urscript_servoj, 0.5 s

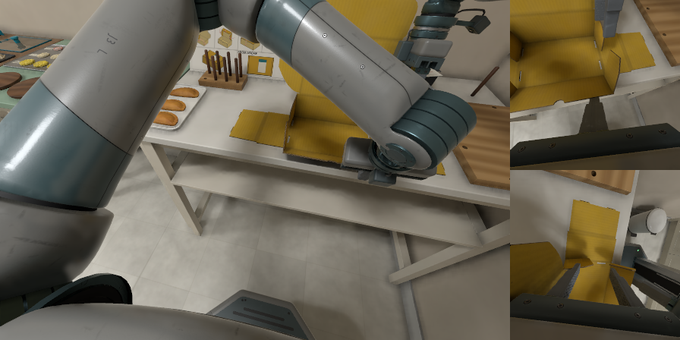R joints 124 25 -129 77 -46 88 -53, 636 -221 100, -24 1 -97, -97 2 24, 71. L joints 115 -5 -101 117 76 -76 122, 474 -166 37, 49 -15 -86, -10 -99 12, 0. Torso joints 549. Base. Camera 127 17 409, 62 15 -77, 23 -97 0
servoj([2.1597, 0.4432, -2.2555, 1.3400, -0.8027, 1.5389, -0.9243]) # right
rq_move(113) # right
servoj([1.9997, -0.0842, -1.7554, 2.0430, 1.3256, -1.3258, 2.1355]) # left
rq_move(255) # left
set_torso([0.549])
set_base([0.000, 0.000, 0.0000])

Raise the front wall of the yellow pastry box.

servoj([2.1374, 0.4355, -2.2603, 1.3231, -0.7911, 1.5587, -0.9348]) # right
servoj([2.0188, -0.0333, -1.7387, 1.9123, 1.3833, -1.2991, 1.9499]) # left
set_base([0.000, 0.000, 0.0001])
